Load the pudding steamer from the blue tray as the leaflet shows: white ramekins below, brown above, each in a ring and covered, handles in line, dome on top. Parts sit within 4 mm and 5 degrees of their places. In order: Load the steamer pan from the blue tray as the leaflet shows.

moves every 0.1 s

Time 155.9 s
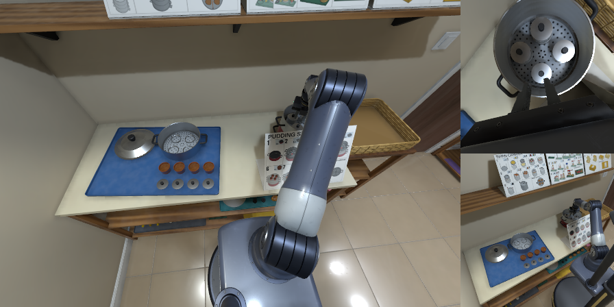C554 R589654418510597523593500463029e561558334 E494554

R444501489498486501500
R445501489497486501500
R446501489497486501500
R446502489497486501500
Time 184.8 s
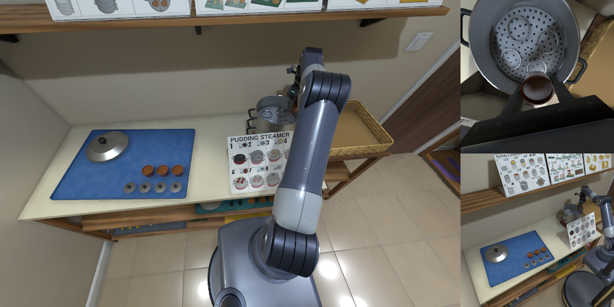C554 R577637417500600500572500569058e555561337 E494554

hold
hold
hold
hold
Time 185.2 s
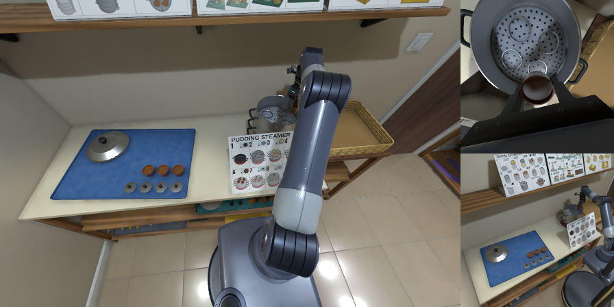C554 R578636417500600500572500569058e556561338 E494554

hold
R500503499
R500508499
R500517499
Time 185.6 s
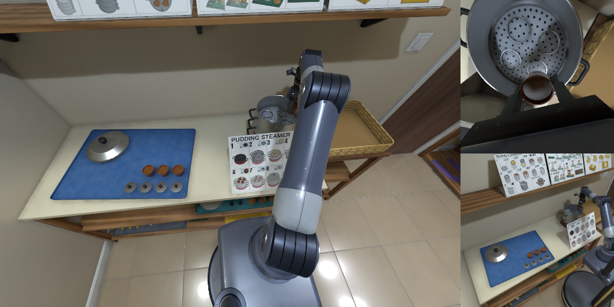C554 R578639418500600500572500569058e556562338 E494554

R499524498
R499532498
R500535499
R500532499
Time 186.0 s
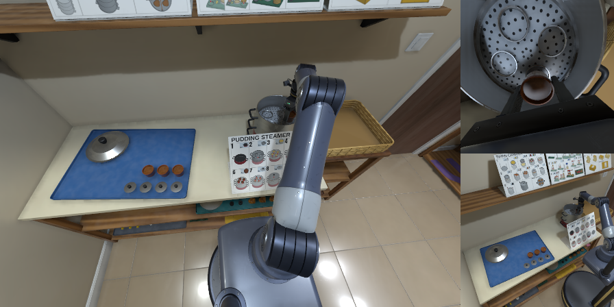C554 R578654418500600500572500569058e557566340 E494554

R500525498
R500516499
R500510499
R500506499
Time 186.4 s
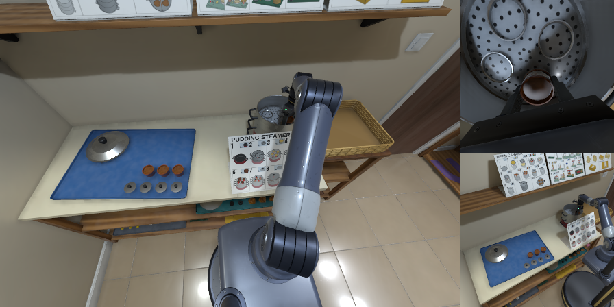C554 R578661417500600500572500569058e557569342 E494554

R500503499500500500512
hold
hold
hold
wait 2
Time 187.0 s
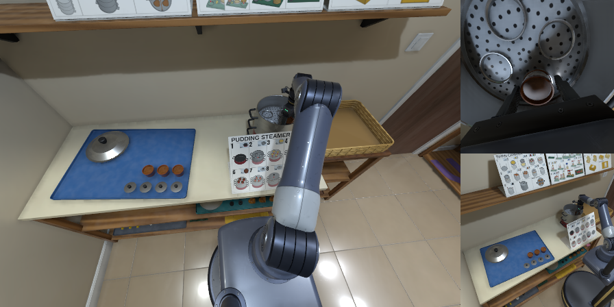C554 R578661417500600500572500569070e557569343 E494554

R500494499
R500487499
R500476499
R499467499
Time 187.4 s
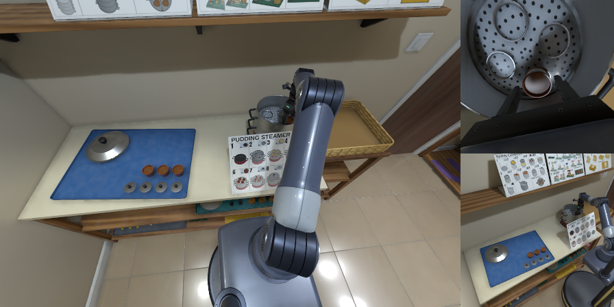C554 R578654417500600500572500569070e557567341 E494554

R498459498
R494456497
R485465495501499501500
R475477492
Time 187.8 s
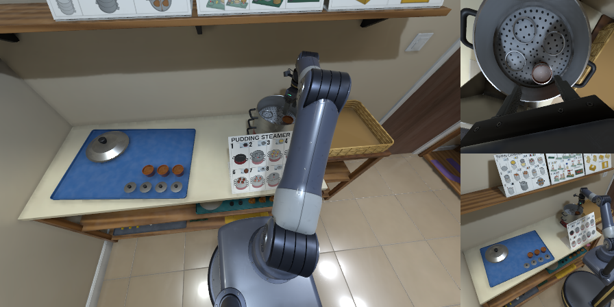C554 R573638416499600501572500570070e554560337 E494554

R462489488501499501500
R453497486502499502500
R447500484502499502500
R446501483502499502500
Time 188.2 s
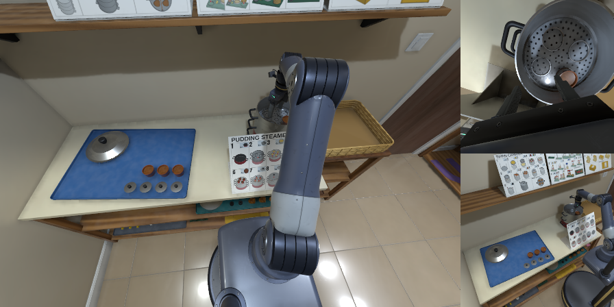C554 R552637410497600503571500571070e546550330 E494554

R446502483501499502500
R447502483501499502500
R447503483502499502500
R448504483502499502500
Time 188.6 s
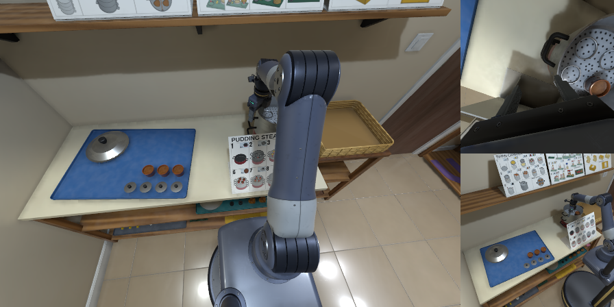C554 R529639403495600506570499572070e536544324 E494554

R448509484501499502500
R449513484501499502500
R450516484502499503500
R450517484502499503500
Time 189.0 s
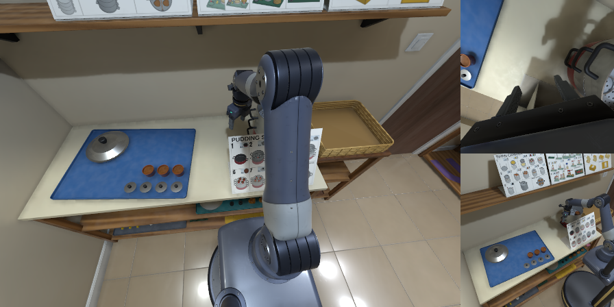C554 R507645397492599508569500572070e527543322 E494554

R450518484502499502500
R451517484502499502500
R450517485501499502500
R451518485501499502500
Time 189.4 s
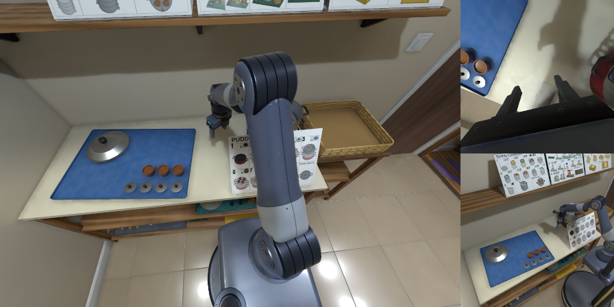C554 R485653391490599510568500573070e517544321 E494554

R450518484502499502500
R450517484502499503500
R451518484502498503500
R451518485
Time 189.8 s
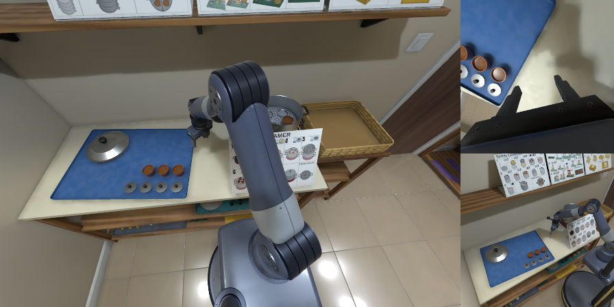C554 R463661384486598513566500575070e505549321 E494554

R451517485501499502500
R451517485502499502500
R451517484502499503500
R450517484501499503500
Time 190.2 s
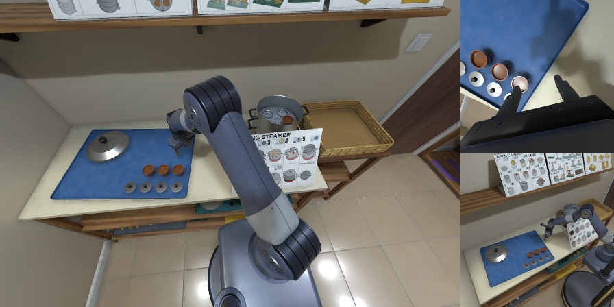C554 R441669377484598514565500576070e493556320 E494554

R451518485502499502500
R451518485502499502500
R451517484501499503500
R451517485501499503500
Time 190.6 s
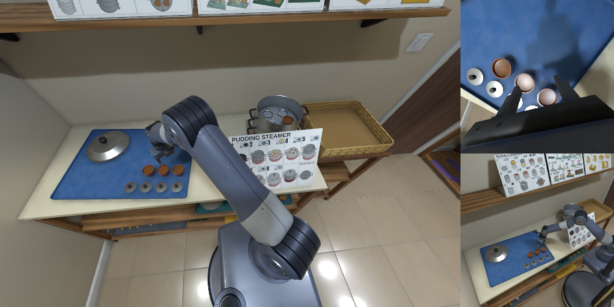C554 R418678371481597516564500576070e480566318 E494554

R452517485502498502500
R453516485502498502500
R458514486502499502500
R466512489
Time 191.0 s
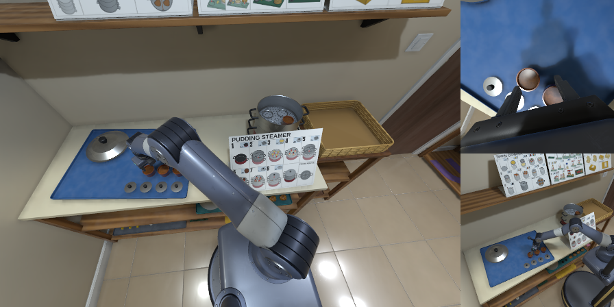C554 R399685365479596518563499578070e469578315 E494554

R477508492501500502500
R487504496
R494501498
hold
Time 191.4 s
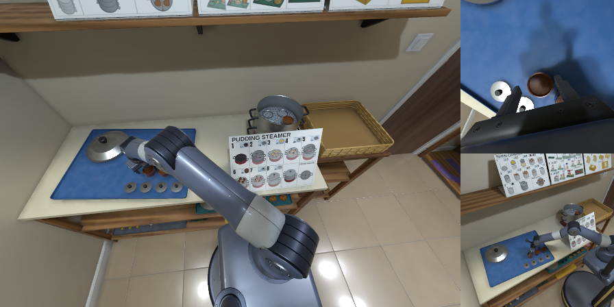C554 R393687364477596519563500577070e465584314 E494554

hold
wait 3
R502498500
hold
R502498500
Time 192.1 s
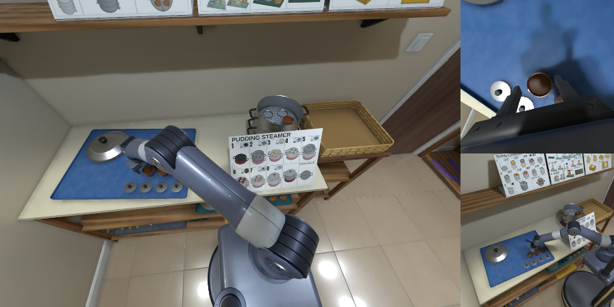C554 R394687364477596519563500578070e466584314 E494554

hold
hold
R501503500
R501507500
R501513500
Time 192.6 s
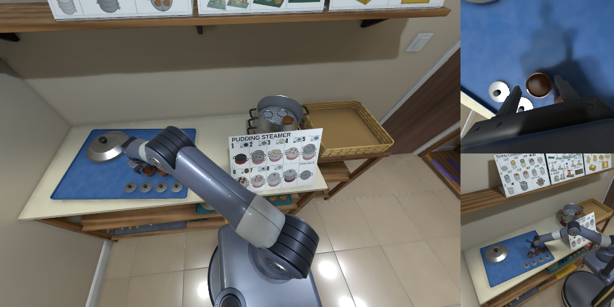C554 R394688364477596519563500578070e465585314 E494554

R501517500
R501518500
R501515500
R501511499
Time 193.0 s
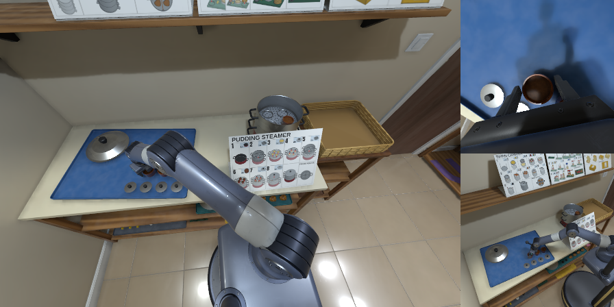C554 R394696364477596519563500578070e464590315 E494554

R501506499
R501502499
hold
hold
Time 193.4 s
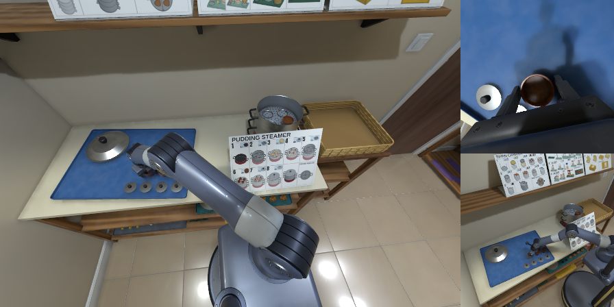C554 R394698364477596519563500578070e464591315 E494554

R501499499500499500460
R501499499500499500460
R501499500500500500460
R501499500500500500460
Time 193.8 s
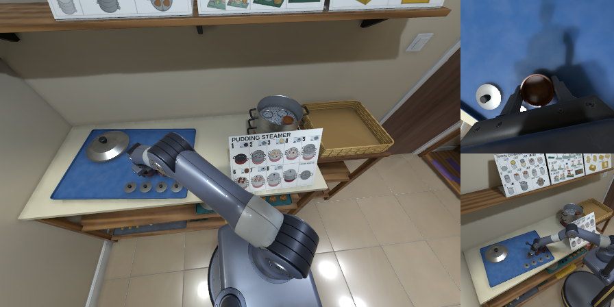C554 R394698364477596519563500578058e464591315 E494554

R501499500500500500490
R501499499500500500490
R501499499500500500490
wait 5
R501494499
R501487499
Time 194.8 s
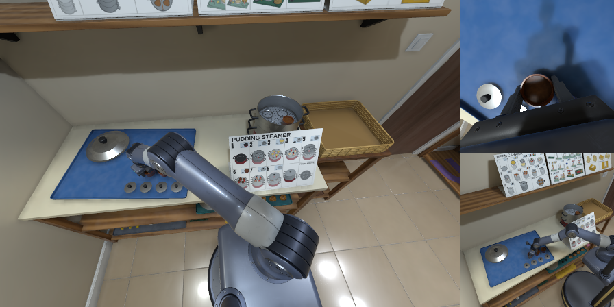C554 R394697364477596518563500578058e464591315 E494554

R501476500500501501500
R503467501500502501500
R508462503500504500500
R516462506500506499500
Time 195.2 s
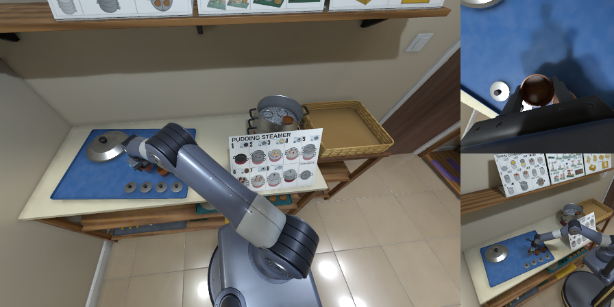C554 R396683365478596519566500575058e467582314 E494554

R529468512500509500500
R540476517500511500500
R546481519500511500500
R548482519500512500500
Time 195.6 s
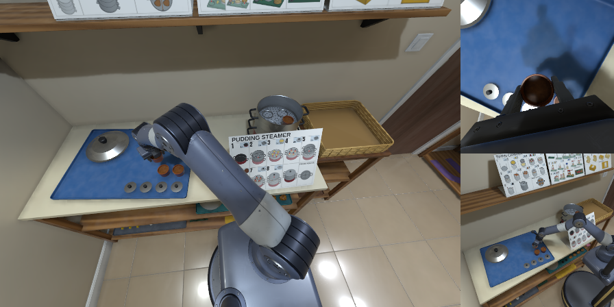C554 R413673373481595523577500564058e476568315 E494554

R550483520500512500500
R549483520500512499500
R549483520500512499500
R549483519500512500500
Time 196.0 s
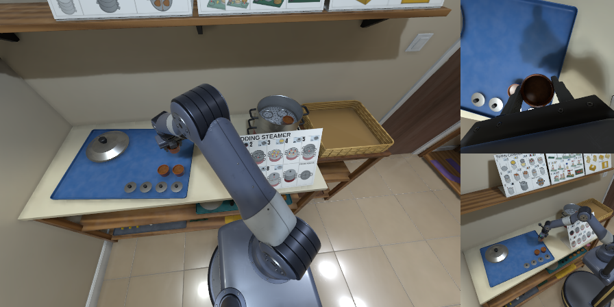C554 R434666382485596526587500549058e487558318 E494554

R549483520500512500500
R549483520500511499500
R550483520500512499500
R549483519500512500500
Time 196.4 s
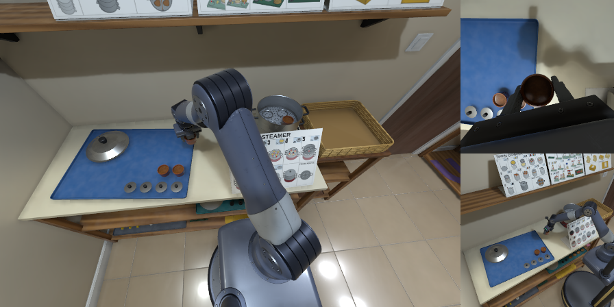C554 R456659391491596528595500532058e498552320 E494554

R549482519500512500500
R549483519500512500500
R549484519500512500500
R550483520501511500500
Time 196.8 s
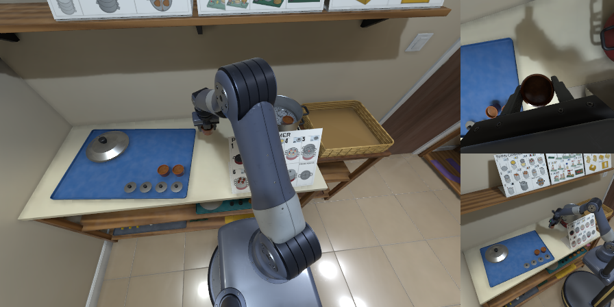C554 R476652399495596529599501515058e509547321 E494554

R550483519501511499500
R550483519500512499500
R549483520500512500500
R548483519500512500500
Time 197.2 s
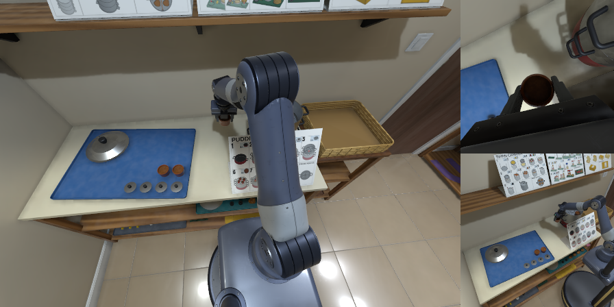C554 R498645408500596529600500498058e518545322 E494554

R549483519500512500500
R550483520500512500500
R550484519500512499500
R549486519500512499500
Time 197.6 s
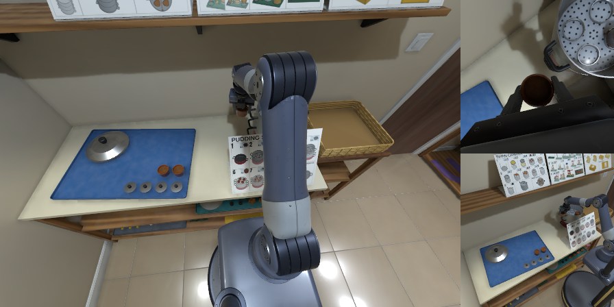C554 R519639417506596528598500479058e526545325 E494554

R549489519501512500500
R550493519501512500500
R551496519500512500500
R551498520500511500500
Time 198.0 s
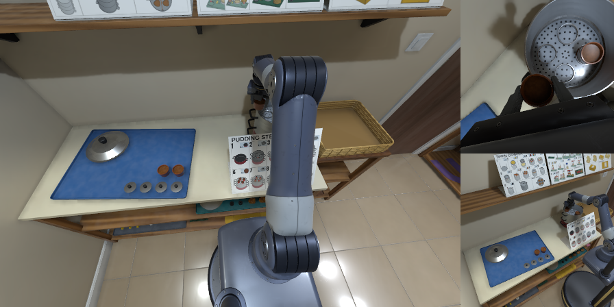C554 R541636425511596527593500462058e535549330 E494554

R551499520500511499500
R551499519500512499500
R550499519501512500500
R548499518501511500500
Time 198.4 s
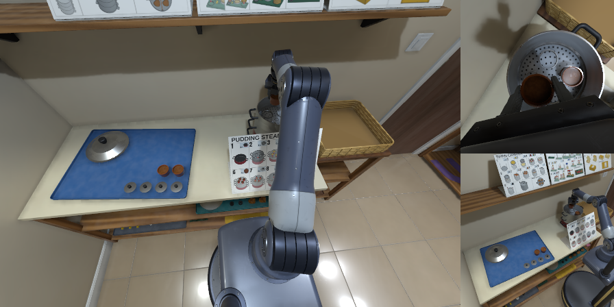C554 R563636434515596524584500446058e543558338 E494554

R543499516500510500500
R534499513500508499500
R523499508501505499500
R514499504501503500500
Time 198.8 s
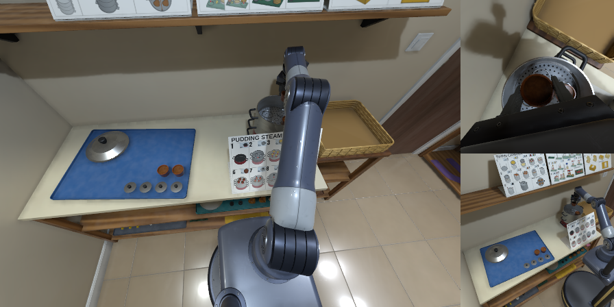C554 R576636439518596523578500438058e550568343 E494554

R507499501
hold
hold
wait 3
R499498499
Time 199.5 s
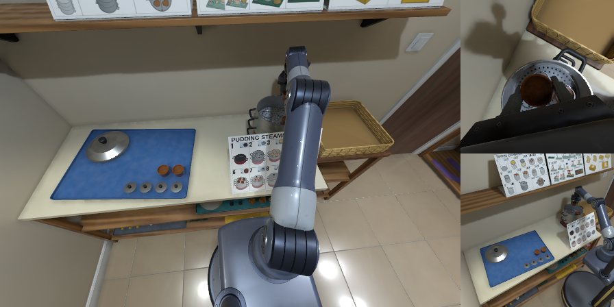C554 R577637440518596523578500437058e551569344 E494554

hold
R499499499
hold
hold
R500502498
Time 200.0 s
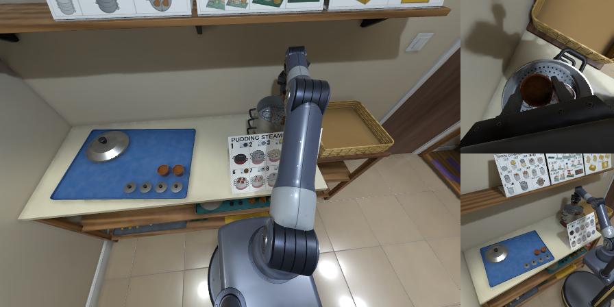C554 R577637440518596523578500437058e551569344 E494554

R500508499
R500516499
R500525499
R500532499
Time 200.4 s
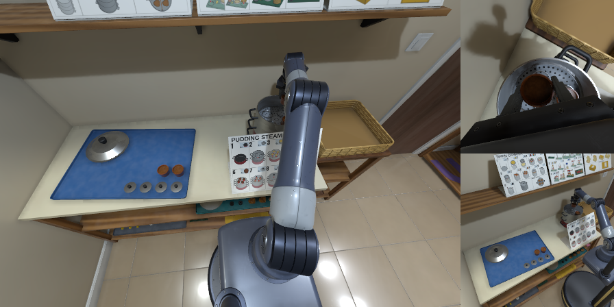C554 R576644440518596523578500437058e551571345 E494554

R500535499
R500531499
R500524499
R500517499
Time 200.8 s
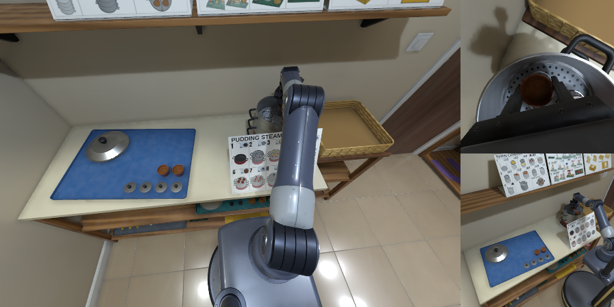C554 R577657440518596523578500437058e551576347 E494554

R499511499
R500505499
R500502499500500500512
R500501499
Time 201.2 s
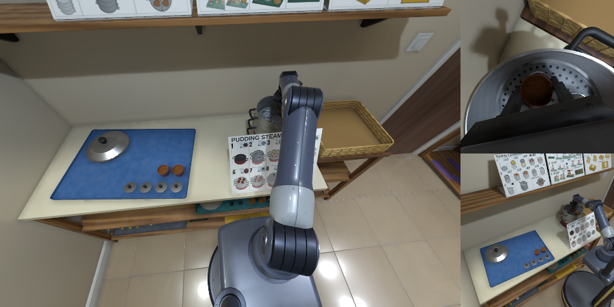C554 R577661440518596523578500437061e551577348 E494554

hold
hold
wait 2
R500494499
R500487499
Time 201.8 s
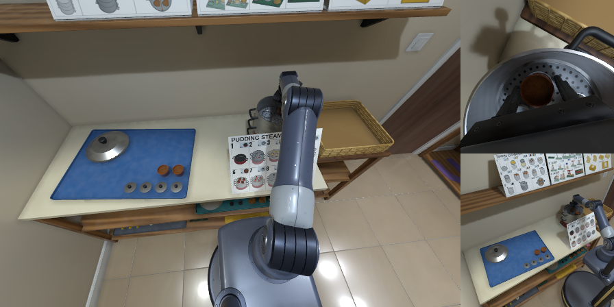C554 R576661440518596523578500437070e551577348 E494554

R500476499
R500467499
R498459498500499500500
R495458496500497500500
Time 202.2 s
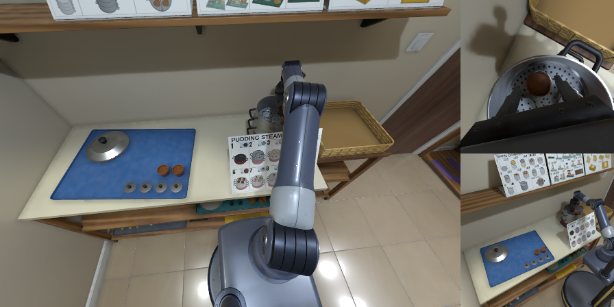C554 R576648440518596523578500438070e551572345 E494554

R488465493500494500500
R479477488500491500500
R467488482500489500500
R458495477500487500500
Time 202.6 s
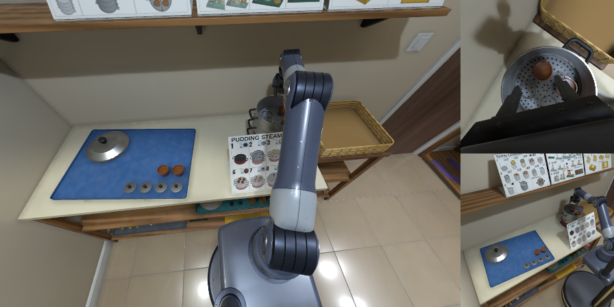C554 R567637435515596525586500448070e547561339 E494554

R453499475500486500500
R451501474500486500500
R451502474500486500500
R452501474500486500500
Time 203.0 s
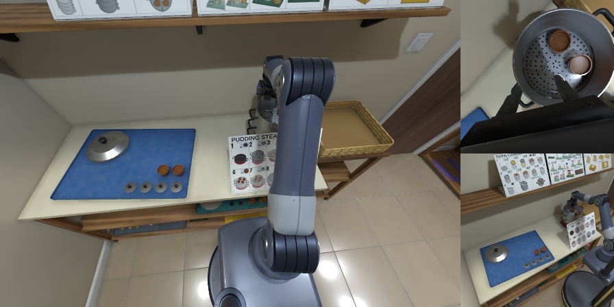C554 R546637425510595528595500468070e538549330 E494554

R452501473499486500500
R451502473499486500500
R452505474500486501500
R452508474500486501500
